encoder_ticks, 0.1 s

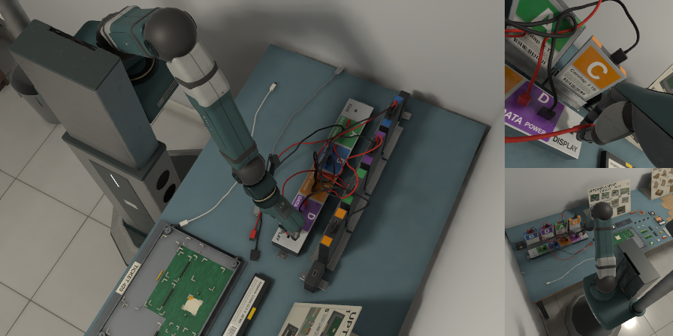R joints 107 43 113 -13 -9, -92 -528 75, -9 2 -100, -18 -98 -1, 0, tips 13 35 126, 16 52 126, 6 44 67. Torso joints 686. Base. Camera -520 -782 1431, 35 28 -89, 49 -87 -7
3266,2535,3335,1902,1951,0,13,35,126,16,52,126,6,44,67,686,0,0,2048

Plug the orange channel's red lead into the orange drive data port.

3276,2547,3303,1956,2017,0,15,47,123,18,44,123,6,44,67,686,0,0,2048
